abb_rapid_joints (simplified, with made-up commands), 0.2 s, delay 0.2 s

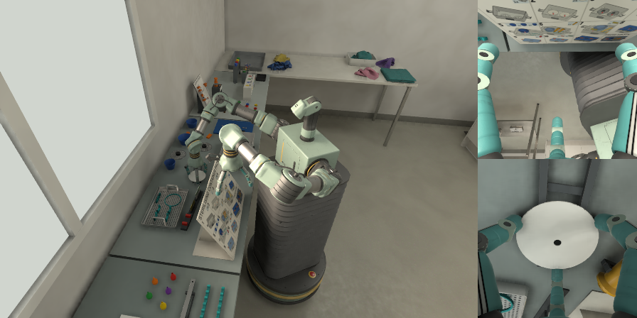R joints -64 136 31 96 -87 59 60, 499 -358 17, 0 0 -100, -76 65 0, 96, tips 0 -54 147, 49 29 146, -50 28 147. L joints 122 25 -89 94 -105 127 -62, 443 92 344, 0 0 -100, 0 -100 0, 142, tips 0 82 147, 71 -41 147, -71 -41 147. Torso joints 325. Base. Camera 732 886 1143, -29 -72 -63, -93 36 2
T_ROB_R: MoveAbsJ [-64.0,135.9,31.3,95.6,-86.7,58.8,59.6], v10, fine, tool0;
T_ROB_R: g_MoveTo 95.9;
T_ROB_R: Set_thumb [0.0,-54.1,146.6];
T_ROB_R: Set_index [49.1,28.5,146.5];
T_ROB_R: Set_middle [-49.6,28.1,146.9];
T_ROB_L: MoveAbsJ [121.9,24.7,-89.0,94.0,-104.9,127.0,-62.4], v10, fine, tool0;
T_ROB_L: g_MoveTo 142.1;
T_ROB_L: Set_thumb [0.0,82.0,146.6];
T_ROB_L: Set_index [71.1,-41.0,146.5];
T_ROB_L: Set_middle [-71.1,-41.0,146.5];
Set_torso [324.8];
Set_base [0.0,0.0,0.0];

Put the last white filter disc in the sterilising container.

T_ROB_R: MoveAbsJ [-57.9,135.6,30.5,97.0,-84.8,63.6,56.6], v150, fine, tool0;
T_ROB_R: g_MoveTo 81.3;
T_ROB_R: Set_thumb [0.0,-50.9,146.5];
T_ROB_R: Set_index [47.2,25.9,146.5];
T_ROB_R: Set_middle [-48.3,25.9,147.0];
Set_base [-0.1,0.0,0.0];
